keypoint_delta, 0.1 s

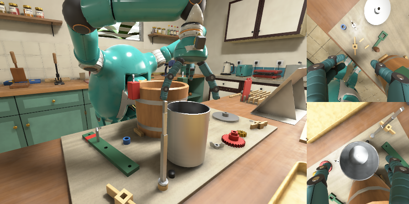R 101 89 385, 0 98 -21, -100 -2 -9, 126, tips 0 -75 146, 12 74 147, -12 74 147. L 204 86 803, -1 100 -1, -13 -1 -99, 60, tips 0 39 145, 12 -38 146, -12 -38 147. Base. Camera 296, 0 28 96, 100 0 0

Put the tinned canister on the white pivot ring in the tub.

R500499500t500500500i500500500m500500500 L507557509503500494499500504t500500500i500500500m500499500 B500500500
